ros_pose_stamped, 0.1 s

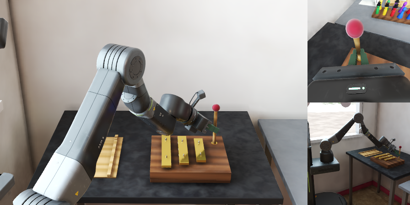R 751 -329 906, 52 -63 -58, -77 -64 1, 11. Camera -633 -439 1644, 88 21 -42, 23 -97 -1
pose: {position: {x: 0.7515, y: -0.3292, z: 0.9056}, orientation: {x: 0.806, y: -0.377, z: 0.412, w: 0.197}}
gripper: {position: 0.0105}

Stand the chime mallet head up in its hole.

pose: {position: {x: 0.7516, y: -0.3291, z: 0.9056}, orientation: {x: 0.806, y: -0.377, z: 0.413, w: 0.196}}
gripper: {position: 0.0415}
